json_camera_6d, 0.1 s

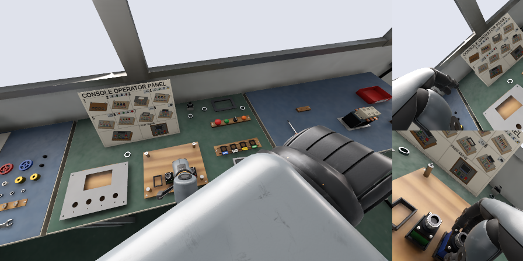R -75 200 662, 0 54 84, -24 -82 52, 35, tips 17 21 123, 26 72 125, 6 72 124, -14 43 56. L -528 107 225, 0 54 84, 13 83 -54, 96, tips 17 13 122, 29 -106 123, 6 -107 125, -18 -107 121. Base. Head -33 57. Camera 717, 0 -54 -84
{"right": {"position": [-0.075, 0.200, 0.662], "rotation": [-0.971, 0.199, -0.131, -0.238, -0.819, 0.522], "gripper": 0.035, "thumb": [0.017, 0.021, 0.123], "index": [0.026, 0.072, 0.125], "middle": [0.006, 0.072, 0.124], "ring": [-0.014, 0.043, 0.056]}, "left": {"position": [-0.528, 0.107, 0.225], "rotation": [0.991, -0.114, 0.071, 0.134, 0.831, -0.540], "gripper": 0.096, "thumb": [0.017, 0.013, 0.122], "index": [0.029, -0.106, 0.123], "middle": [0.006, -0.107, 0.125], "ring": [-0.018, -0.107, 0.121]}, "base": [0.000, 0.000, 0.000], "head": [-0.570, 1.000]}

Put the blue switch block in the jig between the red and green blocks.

{"right": {"position": [-0.075, 0.203, 0.666], "rotation": [-0.971, 0.199, -0.132, -0.238, -0.819, 0.522], "gripper": 0.020, "thumb": [0.019, 0.041, 0.118], "index": [0.025, 0.061, 0.123], "middle": [0.006, 0.063, 0.122], "ring": [-0.013, 0.043, 0.056]}, "left": {"position": [-0.528, 0.107, 0.225], "rotation": [0.991, -0.113, 0.071, 0.134, 0.831, -0.540], "gripper": 0.096, "thumb": [0.017, 0.013, 0.122], "index": [0.029, -0.106, 0.123], "middle": [0.006, -0.107, 0.125], "ring": [-0.018, -0.107, 0.121]}, "base": [0.000, 0.000, 0.000], "head": [-0.569, 1.000]}
